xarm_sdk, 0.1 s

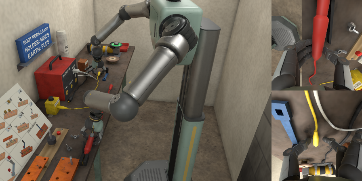R 448 -587 19, 3 -35 -94, 100 -4 4, 32, tips 0 -25 144, 23 102 130, 0 24 147, -23 103 129. L 452 157 24, 20 -8 -98, 97 -13 21, 26, tips 0 24 145, 23 -20 146, 0 -20 146, -23 -18 146. Base. Camera 329 1098 900, -9 -85 -53, -100 9 3
right.set_servo_cartesian([447.6, -587.4, 19.0, 177.3, 20.2, 86.5])
right.set_gripper_position(214)
right.move_thumb(0.0, -25.1, 144.1)
right.move_index(23.0, 101.8, 130.0)
right.move_middle(0.0, 24.4, 146.9)
right.move_ring(-23.0, 102.5, 129.3)
left.set_servo_cartesian([452.3, 157.0, 23.5, 167.9, 3.1, 81.5])
left.set_gripper_position(174)
left.move_thumb(0.0, 23.7, 144.8)
left.move_index(23.0, -19.5, 145.8)
left.move_middle(0.0, -19.9, 146.2)
left.move_ring(-23.0, -18.5, 146.1)
base.move(0.0, 0.0, 0.0)

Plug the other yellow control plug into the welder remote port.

right.set_servo_cartesian([447.5, -587.0, 16.1, 177.2, 20.0, 86.6])
right.set_gripper_position(189)
right.move_thumb(0.0, -23.1, 145.1)
right.move_index(23.0, 103.4, 129.3)
right.move_middle(0.0, 20.4, 146.9)
right.move_ring(-23.0, 102.5, 129.4)
left.set_servo_cartesian([452.4, 156.7, 24.0, 167.9, 3.0, 81.5])
left.set_gripper_position(74)
left.move_thumb(0.0, 0.7, 135.8)
left.move_index(23.0, -6.6, 140.8)
left.move_middle(0.0, -6.4, 141.4)
left.move_ring(-23.0, -8.4, 142.9)
base.move(0.1, 0.0, 0.0)
